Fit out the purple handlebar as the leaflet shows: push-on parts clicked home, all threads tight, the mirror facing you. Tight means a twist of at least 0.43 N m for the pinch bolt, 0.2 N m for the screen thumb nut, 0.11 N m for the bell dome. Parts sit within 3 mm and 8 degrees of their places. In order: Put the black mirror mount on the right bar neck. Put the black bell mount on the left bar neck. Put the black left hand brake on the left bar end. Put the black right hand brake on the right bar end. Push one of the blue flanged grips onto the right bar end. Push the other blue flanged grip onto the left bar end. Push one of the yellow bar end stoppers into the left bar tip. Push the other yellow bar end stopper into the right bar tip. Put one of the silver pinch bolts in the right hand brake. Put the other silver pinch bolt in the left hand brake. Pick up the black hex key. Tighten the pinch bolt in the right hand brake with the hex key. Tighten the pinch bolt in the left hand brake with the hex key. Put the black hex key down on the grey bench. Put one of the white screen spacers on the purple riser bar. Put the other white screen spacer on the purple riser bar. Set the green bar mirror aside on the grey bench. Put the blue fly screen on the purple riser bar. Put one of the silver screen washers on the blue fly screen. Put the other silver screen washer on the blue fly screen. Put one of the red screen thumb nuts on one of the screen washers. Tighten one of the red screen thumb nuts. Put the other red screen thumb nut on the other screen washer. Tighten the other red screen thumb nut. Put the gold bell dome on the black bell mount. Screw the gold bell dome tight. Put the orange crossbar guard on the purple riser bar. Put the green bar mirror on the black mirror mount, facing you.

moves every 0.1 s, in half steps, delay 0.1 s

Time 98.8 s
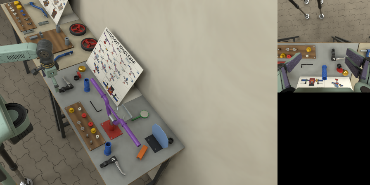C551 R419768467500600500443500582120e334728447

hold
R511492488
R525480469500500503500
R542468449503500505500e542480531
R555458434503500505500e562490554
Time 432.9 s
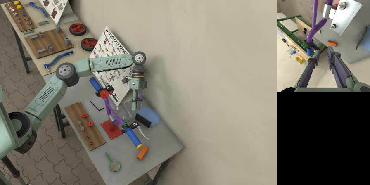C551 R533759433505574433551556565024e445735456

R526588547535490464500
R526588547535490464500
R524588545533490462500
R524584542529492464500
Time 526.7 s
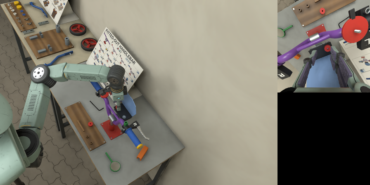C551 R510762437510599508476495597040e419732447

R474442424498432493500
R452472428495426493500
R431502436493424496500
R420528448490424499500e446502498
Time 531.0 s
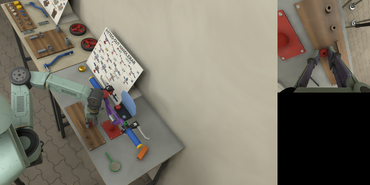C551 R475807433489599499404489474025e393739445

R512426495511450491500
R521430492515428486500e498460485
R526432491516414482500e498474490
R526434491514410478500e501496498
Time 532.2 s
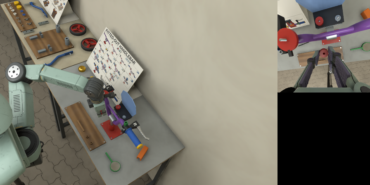C551 R490767429512598518547510413025e395725441

R541458504486408480500e541490504
R549466508483408483500e545482500
R556474512482406484500e555490504
R558482513482408487500e557490502
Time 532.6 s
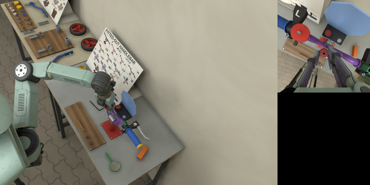C551 R499759430514598516592493462025e404722441

R560494513481408488500e564504506
R563508507481410491500e564508506
R561528500480410493500e560504502
R553542494483416495500e548498497
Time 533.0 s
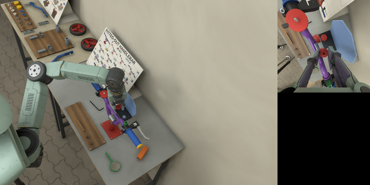C551 R512759432512599511594486530025e418722443

R539548492487434497500
R524546494493456496500
R511532499496476499500
R504516498497488500500
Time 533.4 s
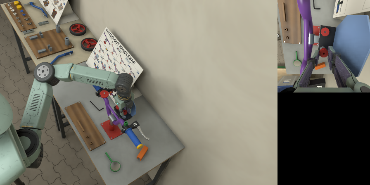C551 R520768431510599507573488568025e426723442

R501506498
hold
hold
hold
hold
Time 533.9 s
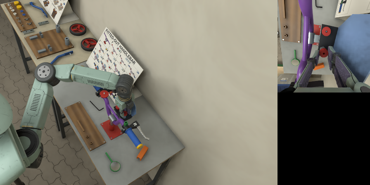C551 R520770431509599506571489570025e426723442

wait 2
R500504500
R500508497
R500510497
R500510500
R500508500
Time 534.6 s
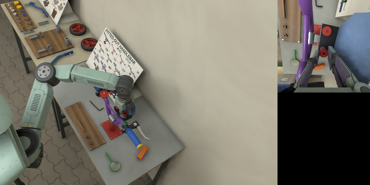C551 R520771430509599506571489570025e426723443

R500508500
R500506500
R500506500
R500504500501498498500
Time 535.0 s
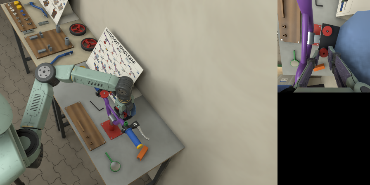C551 R520773430509599506571489570025e426724443

hold
hold
R500504500
R500508500
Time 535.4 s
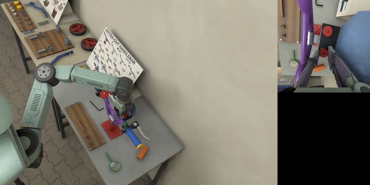C551 R520773430510599507570488570025e426724443

hold
hold
R500500500505548504507
R502500501508594507500
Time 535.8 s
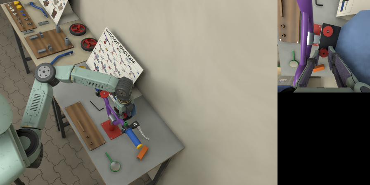C551 R520774430510599507570488570025e426725443

R502500501510614506500
R502500501510616506500
R502500501510616506500e509532511
R502500501510616506500
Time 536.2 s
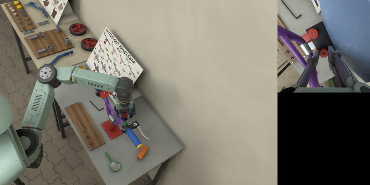C551 R520774430509599506600491503026e427730445

R502500501510616506500
R502500501512614508500
R503500500512614508500
R501502498510612506500e504506501
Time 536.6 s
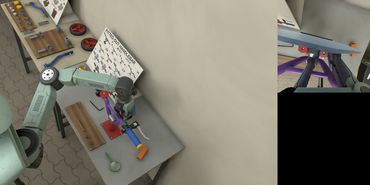C551 R520774431509599506567498426026e429736447

R501502498510614506500e498496499
R500502500512616508500
R500500500512614508500
R500500500510614506500e498494499
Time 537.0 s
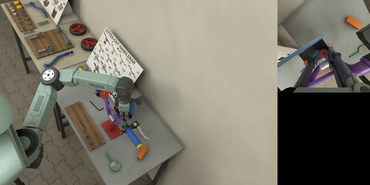C551 R520774431509599506489507401026e429737447

R500500500510614506500
R500500500512614508500
R500500500512614508500e504506501
R500500500512614508500e495484496
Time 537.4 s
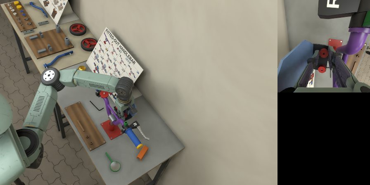C551 R520774431509599506418511443026e430738447

R500500500512614508500
R500500500512616508500
R500500500509616508500e499504502
R500502500511616509500e494486498
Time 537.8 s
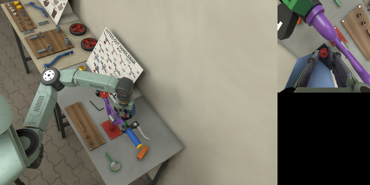C551 R520774431509599507403507523026e430737447

R500500500512612508500
R500500500512614508500
R500500500512614508500
R500500500512606508500
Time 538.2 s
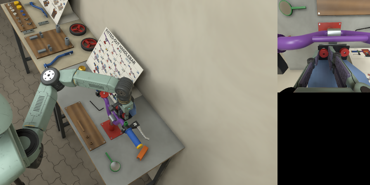C551 R520774430509599507453498588026e429738448

R502500501507568504500
R502500501503528503500
hold
hold
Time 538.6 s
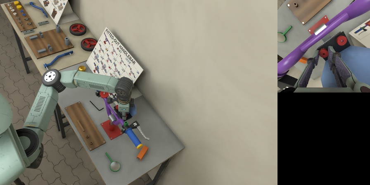C551 R520775430509599506503493600026e430740448

R500500500501500498510
R500500500501500498508
hold
hold
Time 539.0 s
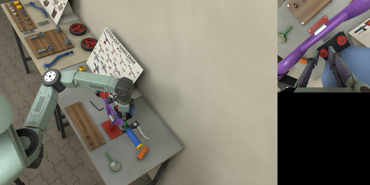C551 R520775431510599507504493600030e430740448

R500500500498492499500
R500498500495452496500
R500498500491412495500
R500498500490392494500
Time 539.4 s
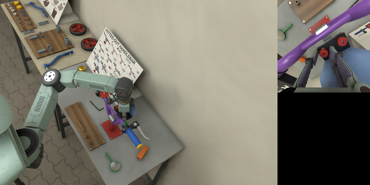C551 R520774431510599507490494599034e430740448

R500500500490390494500
R500500500490388494500
R500500500489388491500
R500500500489388491500
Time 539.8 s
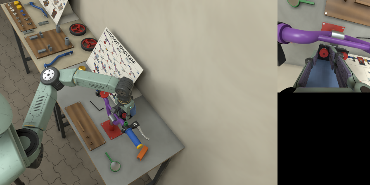C551 R520774430509599507421503561034e429735447

R500500500488388492500
R499500502490388494500
R500500500490388494500
R500500500490388494500
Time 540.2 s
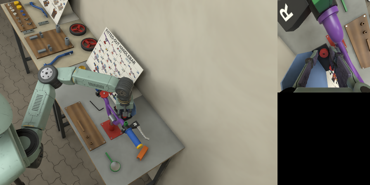C551 R520774431509599507402510482034e428730445

R500498500489388491500e498498499
R500498500489388491500
R500502500488390492500e500506503
R500500500490390494500e503508503
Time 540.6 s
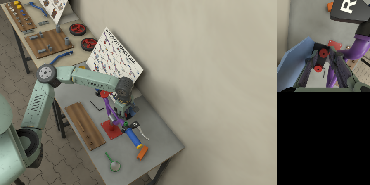C551 R520774430509599506448510415034e427727444

R500500500490388494500
R500500500490388494500e498498499
R500498500491386492500e500504503
R500502500488386492500
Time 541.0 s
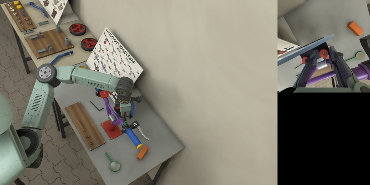C551 R520774430509599506527503404034e427727444

R500500500488386492500e502504501
R500500500490388494500e502506501
R502500501490390494500e501498498
R500500500490386494500e502504501
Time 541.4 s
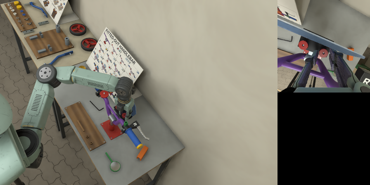C551 R520774430509599506589494455034e427728445

R500500500491388492500
R500500500491390492500e497492497
R500498500490394494500e500508503
R500500500493434496500
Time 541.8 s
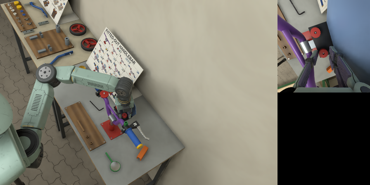C551 R520774431510599507596489527034e426727444

hold
R500500500500496500500
hold
hold
